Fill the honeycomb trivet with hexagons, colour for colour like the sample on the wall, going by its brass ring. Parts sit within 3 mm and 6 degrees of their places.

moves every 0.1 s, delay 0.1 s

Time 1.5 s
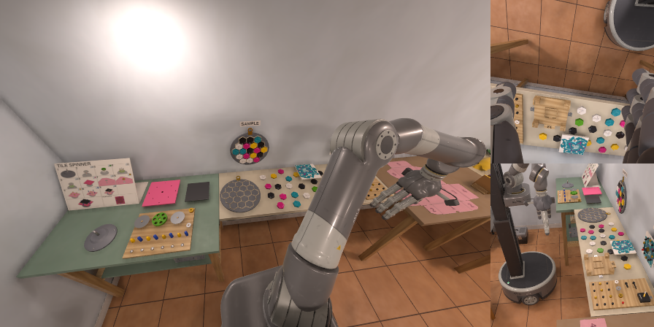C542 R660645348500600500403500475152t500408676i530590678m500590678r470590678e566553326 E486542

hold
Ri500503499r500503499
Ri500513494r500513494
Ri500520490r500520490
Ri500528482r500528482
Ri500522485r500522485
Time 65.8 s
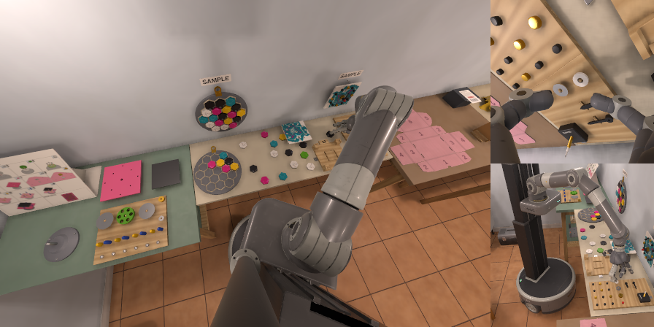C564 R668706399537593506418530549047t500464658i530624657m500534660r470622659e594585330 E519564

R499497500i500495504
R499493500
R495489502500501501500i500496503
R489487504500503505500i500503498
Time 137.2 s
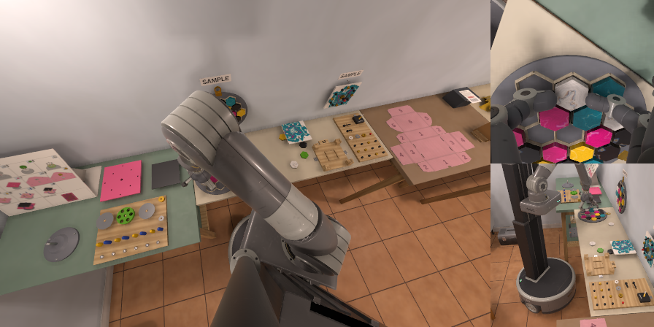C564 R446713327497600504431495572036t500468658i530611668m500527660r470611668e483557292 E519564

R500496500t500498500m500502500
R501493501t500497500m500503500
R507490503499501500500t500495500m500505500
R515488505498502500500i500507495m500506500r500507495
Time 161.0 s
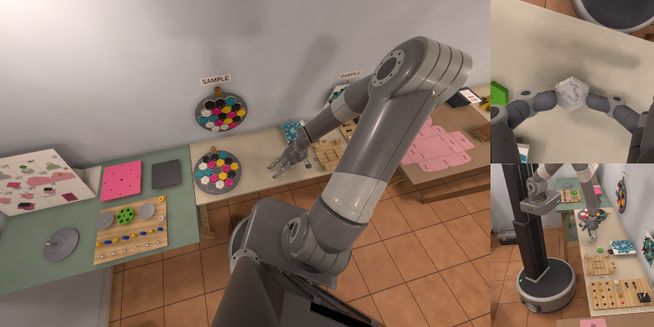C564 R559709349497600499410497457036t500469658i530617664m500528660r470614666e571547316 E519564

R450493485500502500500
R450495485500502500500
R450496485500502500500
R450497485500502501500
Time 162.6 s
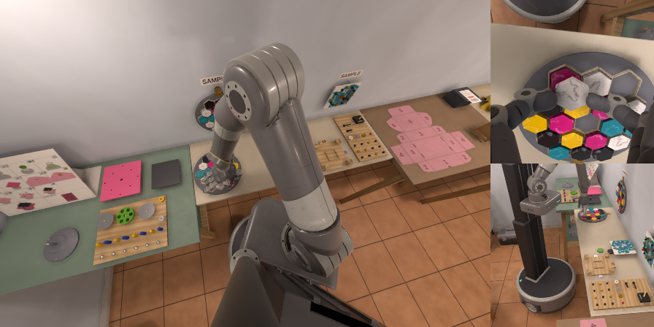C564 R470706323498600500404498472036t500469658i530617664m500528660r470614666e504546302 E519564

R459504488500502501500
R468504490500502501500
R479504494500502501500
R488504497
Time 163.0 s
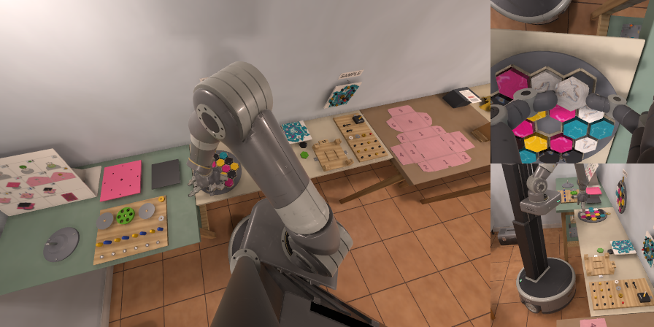C564 R455708318497600500403497475036t500469658i530617664m500528660r470614666e495550299 E519564

R496503498
hold
R500500500500501500500
hold
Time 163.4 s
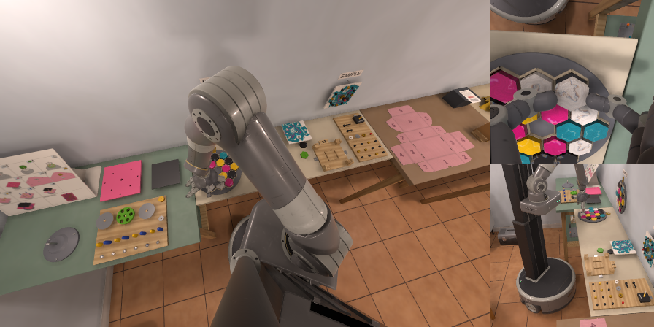C564 R454709318497600500403497476036t500469658i530617664m500528660r470614666e494551299 E519564

hold
R502504501500499500500
R502507501
R501507501
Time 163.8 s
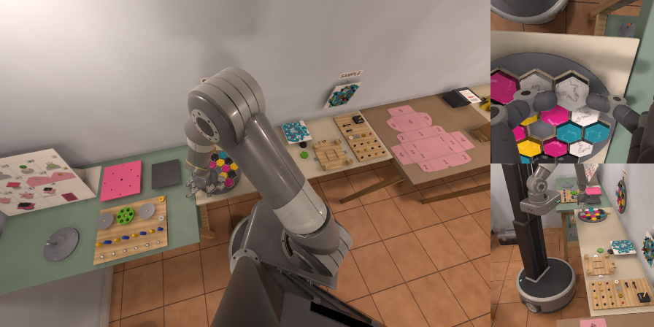C564 R454711318497600499403497476036t500469658i530617664m500528660r470614666e493552300 E519564

R500505500
hold
hold
hold
Rt500501500m500498500
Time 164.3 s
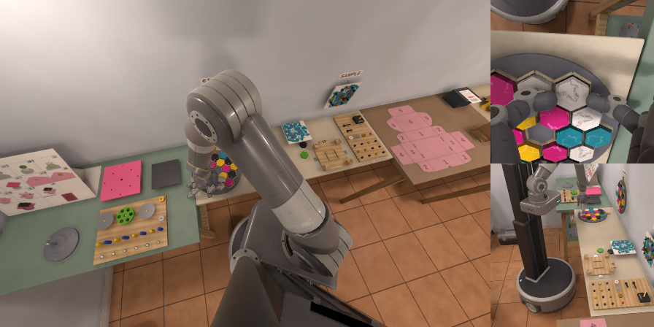C564 R454712318497600500403497476036t500469658i530617664m500528660r470614666e492553300 E519564

R501498500t500500499m500499500
R501495500t500498500m500502500
R501493500t500497500m500503500
R507491502499501499500t500495500i500501499m500506500r500501499
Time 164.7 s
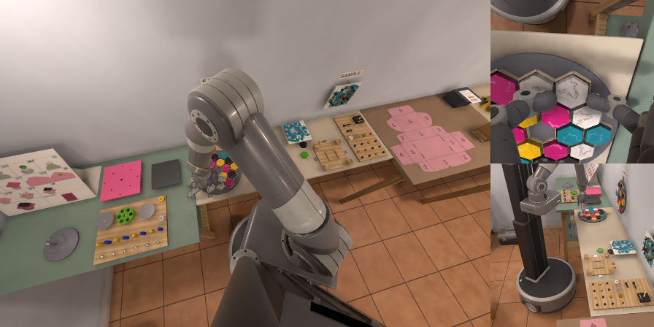C564 R454710318497600500403497476038t500468658i530617664m500529660r470614666e493551300 E519564

R515490505499502499500i500504496r500506495
R526490508499503499500i500506495r500508493
R536492511499504498500i500508493r500508493
R543493514499505498500i500509493r500506495
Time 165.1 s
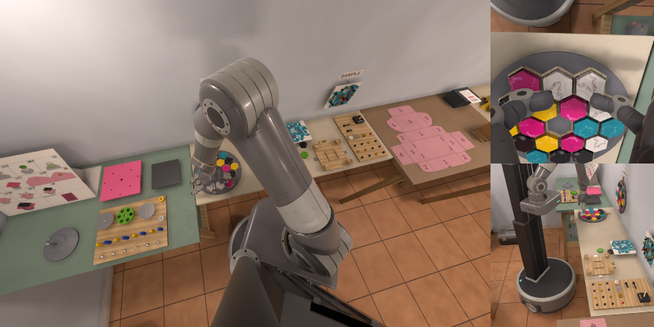C564 R465706322499600498402499480046t500464657i530620662m500534660r470620660e501547301 E519564

R547494515498505498500i500505496r500504497
R549495516498504498500
R549496516499504497500r500501499
R549497516499504497500
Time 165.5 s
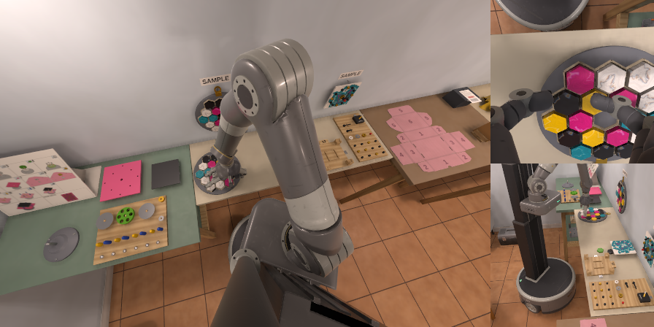C564 R486704328502600496401501487047t500464658i530624657m500534660r470624657e513543306 E519564

R549498516499504497500
R549498516499505498500
R548497516499505498500
R549498515499504497500
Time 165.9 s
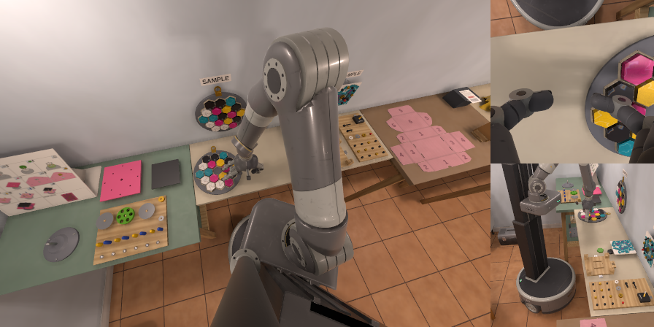C564 R508703336504600494400504493047t500464658i530624657m500534660r470625657e526542310 E519564

R549499515499504497500
R549499516498505498500e522500507
R549499516499505498500e522501506
R549499516499504497500
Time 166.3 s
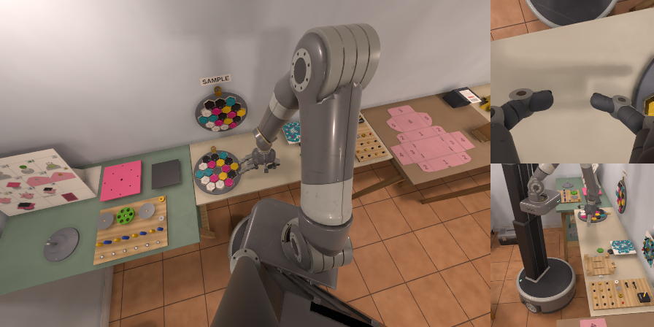C564 R530702342507599492400507500047t500464658i530624657m500534660r470625657e537542313 E519564

R549499516499504497500
R549499516499505498500
R549500516499504498500
R549500515499504498500
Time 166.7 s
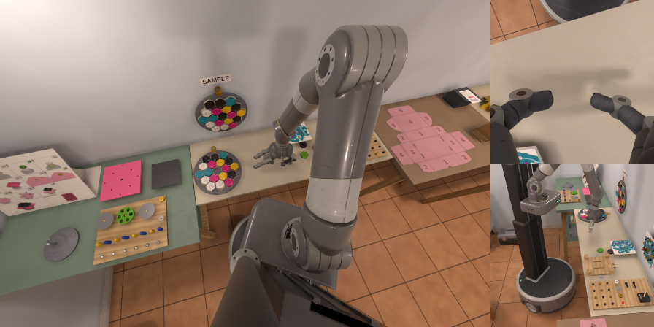C564 R552702350509599489401510506047t500464658i530624657m500534660r470625657e549544316 E519564

R548500516499505497500
R548500516499505497500
R549501516499504498500
R550501516499504498500
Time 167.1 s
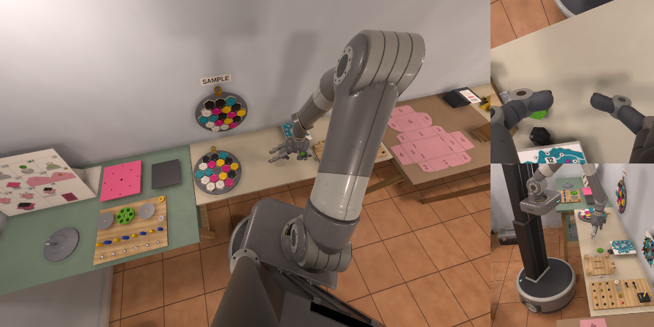C564 R574702357511598487402513513047t500464658i530624657m500534660r470625657e560547319 E519564

R549501516499504497500
R548502516499504497500
R548502516499504498500
R550502516500505498500
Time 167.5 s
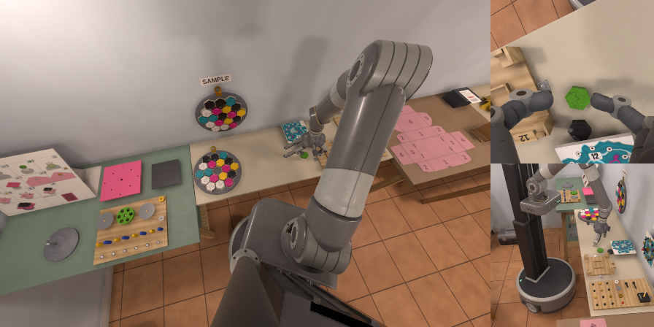C564 R596703364513598484403516519047t500464658i530624657m500534660r470625657e569553322 E519564

R548503515500505497500e516517509
R540504513499504497500e512517509
R530504511499504498500e510516508
R521504507499503498500
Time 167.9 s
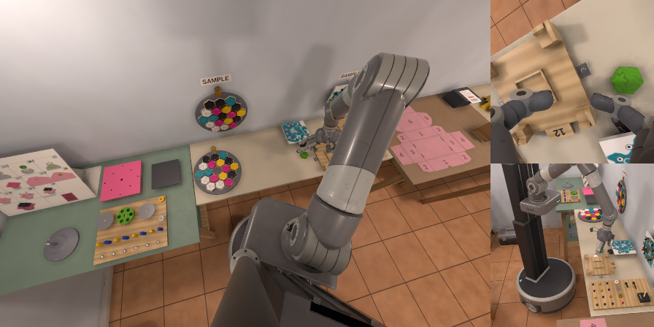C564 R614705369515597481405520525047t500464658i530624657m500534660r470625657e576561326 E519564

R512504503500502498500
R504503501
hold
R500499500
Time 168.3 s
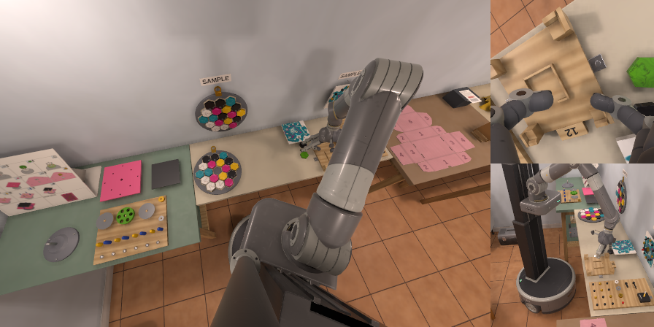C564 R617706370516597481406521527047t500464658i530624657m500534660r470625657e577563327 E519564

hold
hold
hold
R500506500
R499511500500500501500
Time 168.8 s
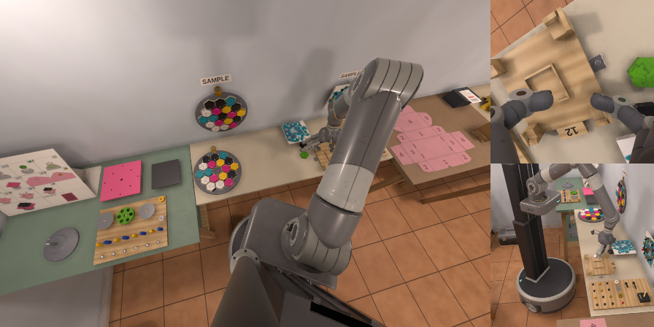C564 R617706371516597481406521527047t500464658i530624657m500534660r470625657e577564327 E519564

R499510500
R500505499
R497502498
R494501496
